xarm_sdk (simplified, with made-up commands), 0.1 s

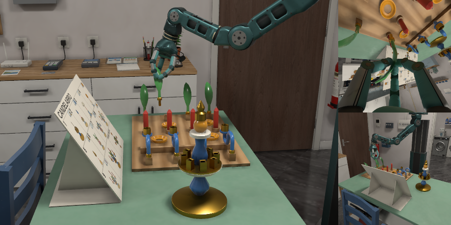R 613 -217 221, 32 51 -80, -14 86 50, 3, tips 0 -14 152, 7 4 150, -6 4 150. Base. Camera 707 1234 571, -9 -94 -32, -100 10 -1
arm.set_servo_cartesian([612.7, -217.1, 221.4, 148.1, 20.2, 177.1])
arm.set_gripper_position(17)
arm.move_thumb(0.0, -14.2, 152.1)
arm.move_index(6.9, 4.0, 150.2)
arm.move_middle(-6.3, 3.6, 150.3)
base.move(0.0, 0.0, 0.0)

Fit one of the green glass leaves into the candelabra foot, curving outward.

arm.set_servo_cartesian([625.4, -164.0, 238.6, 148.3, 18.9, 182.1])
arm.set_gripper_position(96)
arm.move_thumb(0.0, 11.6, 135.8)
arm.move_index(-14.2, -13.0, 131.7)
arm.move_middle(14.7, -12.4, 132.2)
